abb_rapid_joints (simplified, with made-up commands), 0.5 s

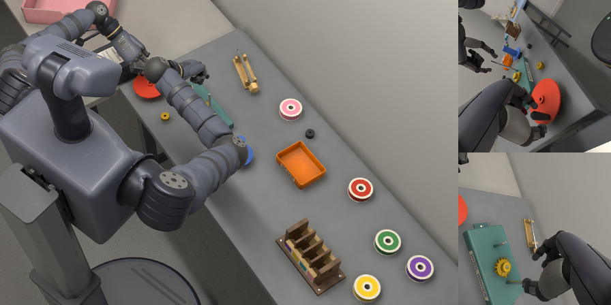R joints 54 -4 -77 83 8 -95 55, 535 97 149, 13 -30 -94, 97 23 6, 21, tips 15 21 124, 15 72 125, 6 43 74, -10 40 66, -22 39 59. L joints 34 47 -36 65 103 -78 -119, 536 332 65, 31 -18 -93, 28 96 -10, 17, tips 15 -24 125, 15 -70 126, 7 -44 74, -10 -40 66, -21 -39 60. Torso joints 816. Base. Camera -386 -749 1732, 43 33 -84, 62 -79 0
T_ROB_R: MoveAbsJ [54.2,-3.7,-76.7,82.9,7.8,-94.5,54.6], v10, fine, tool0;
T_ROB_R: g_MoveTo 21.4;
T_ROB_R: Set_thumb [14.7,21.4,124.0];
T_ROB_R: Set_index [14.7,72.0,125.0];
T_ROB_R: Set_middle [6.2,43.5,74.4];
T_ROB_R: Set_ring [-10.0,40.2,65.9];
T_ROB_R: Set_little [-21.6,39.3,59.4];
T_ROB_L: MoveAbsJ [33.9,47.3,-35.8,64.6,103.4,-77.6,-119.0], v10, fine, tool0;
T_ROB_L: g_MoveTo 17.4;
T_ROB_L: Set_thumb [15.2,-24.3,124.6];
T_ROB_L: Set_index [15.1,-69.7,125.8];
T_ROB_L: Set_middle [6.7,-43.7,73.7];
T_ROB_L: Set_ring [-10.1,-40.4,66.2];
T_ROB_L: Set_little [-21.2,-39.3,59.7];
Set_torso [815.8];
Set_base [0.0,0.0,0.0];

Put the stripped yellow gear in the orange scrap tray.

T_ROB_R: MoveAbsJ [57.9,-7.1,-84.4,73.4,14.0,-90.3,55.4], v80, fine, tool0;
T_ROB_R: g_MoveTo 21.6;
T_ROB_R: Set_thumb [14.6,21.1,124.0];
T_ROB_R: Set_index [14.5,72.2,125.0];
T_ROB_R: Set_middle [6.1,43.5,74.0];
T_ROB_R: Set_ring [-10.0,40.2,66.0];
T_ROB_R: Set_little [-21.4,39.3,59.5];
T_ROB_L: MoveAbsJ [33.9,47.2,-35.8,64.4,103.4,-77.7,-119.2], v10, fine, tool0;
T_ROB_L: g_MoveTo 17.2;
T_ROB_L: Set_thumb [15.1,-23.8,124.5];
T_ROB_L: Set_index [15.2,-70.2,125.7];
T_ROB_L: Set_middle [6.6,-44.0,73.2];
T_ROB_L: Set_ring [-10.2,-40.2,65.6];
T_ROB_L: Set_little [-20.8,-39.4,59.7];
